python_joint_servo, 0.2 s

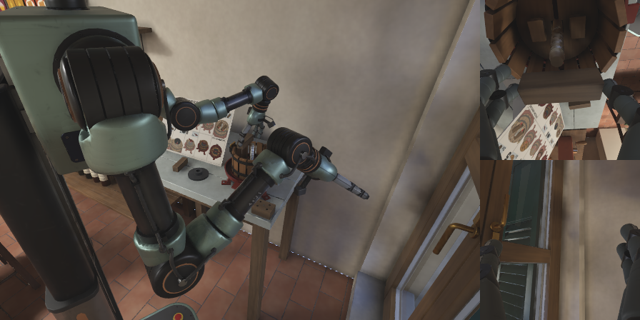R joints -1 5 127 1 -75 -89, 555 -264 324, 78 -5 -62, 0 100 -8, 126, tips 0 -75 146, 12 74 147, -12 74 147. L joints 40 -10 64 -23 -112 21, 582 209 227, -12 25 -96, -93 -36 3, 95, tips 0 55 145, 12 -61 147, -12 -52 147. Torso joints 938. Base. Camera 41 -596 730, 45 72 -53, 86 -52 2
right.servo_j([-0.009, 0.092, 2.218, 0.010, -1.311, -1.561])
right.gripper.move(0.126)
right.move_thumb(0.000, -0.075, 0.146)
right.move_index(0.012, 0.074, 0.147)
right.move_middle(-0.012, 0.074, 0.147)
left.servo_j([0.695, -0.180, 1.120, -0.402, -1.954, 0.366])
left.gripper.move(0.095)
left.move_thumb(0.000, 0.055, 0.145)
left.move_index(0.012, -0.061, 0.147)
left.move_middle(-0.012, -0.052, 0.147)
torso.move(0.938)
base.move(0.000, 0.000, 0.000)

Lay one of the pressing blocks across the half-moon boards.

right.servo_j([-0.009, 0.091, 2.219, 0.009, -1.311, -1.562])
left.servo_j([0.704, -0.181, 1.079, -0.391, -1.927, 0.391])
left.gripper.move(0.080)
left.move_thumb(0.000, 0.041, 0.146)
left.move_index(0.012, -0.062, 0.147)
left.move_middle(-0.012, -0.034, 0.147)
